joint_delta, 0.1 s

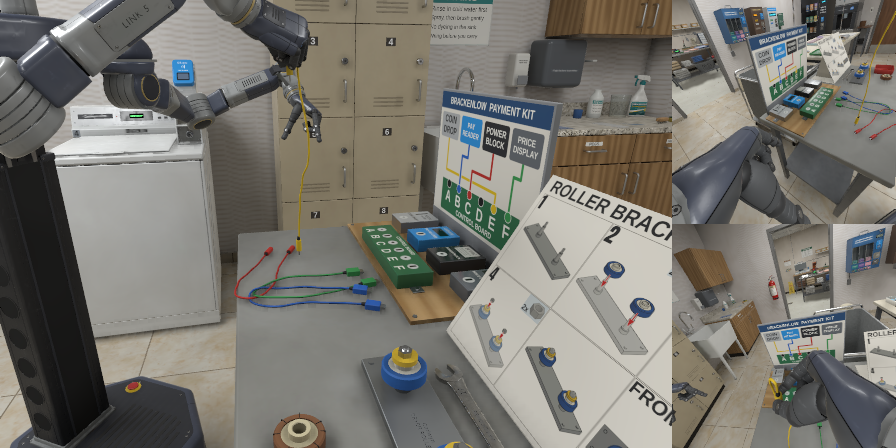R joints 15 93 -53 67 93 -68 48, 562 91 428, -27 72 -64, 94 35 0, 0, tips 14 36 125, 16 58 126, 7 44 65, -10 43 57, -21 42 52. L joints 92 75 -60 67 105 -92 -21, 396 523 215, -4 -47 -88, -100 8 0, 72, tips 15 12 123, 15 -106 124, 6 -44 75, -10 -40 66, -21 -39 60. Torso joints 568. Base. Camera 919 -682 426, -30 89 -35, 95 33 0

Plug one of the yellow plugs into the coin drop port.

R501500500500500499499499t501509497i502491497m500500499r500500500l500500500 L499500500501500501501499t500500500i500500500m500501501r500500500l500500500 B500500500
